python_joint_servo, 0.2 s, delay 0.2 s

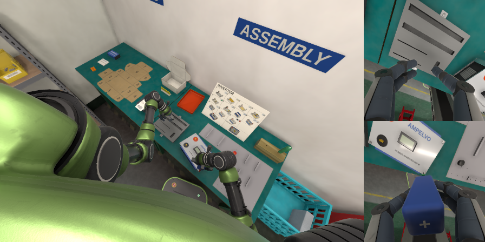R joints -33 -23 126 32 -81 124, 275 -28 228, 1 -2 -100, 1 -100 2, 36, tips 0 -27 144, 12 26 146, -12 26 146. L joints 20 12 77 39 -101 77, 516 306 149, 0 -1 -100, 5 -100 1, 30, tips 0 24 146, 12 -23 146, -12 -23 146. Torso joints 810. Base. Camera 93 24 1015, 45 18 -87, 36 -93 0
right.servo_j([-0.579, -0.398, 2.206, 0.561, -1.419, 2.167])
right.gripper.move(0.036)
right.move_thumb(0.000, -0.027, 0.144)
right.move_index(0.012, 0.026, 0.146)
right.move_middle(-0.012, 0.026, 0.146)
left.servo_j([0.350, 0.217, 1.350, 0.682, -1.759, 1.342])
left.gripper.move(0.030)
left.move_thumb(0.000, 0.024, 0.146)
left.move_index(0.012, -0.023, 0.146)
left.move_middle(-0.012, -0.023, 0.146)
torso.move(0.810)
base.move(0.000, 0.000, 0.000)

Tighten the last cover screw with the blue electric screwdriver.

right.servo_j([-0.572, -0.387, 2.226, 0.587, -1.488, 2.117])
right.gripper.move(0.021)
right.move_thumb(0.000, 0.001, 0.134)
right.move_index(0.012, 0.003, 0.138)
right.move_middle(-0.012, 0.003, 0.138)
left.servo_j([0.350, 0.216, 1.352, 0.682, -1.760, 1.342])
left.move_thumb(0.000, 0.025, 0.145)
left.move_index(0.012, -0.023, 0.147)
left.move_middle(-0.012, -0.023, 0.147)
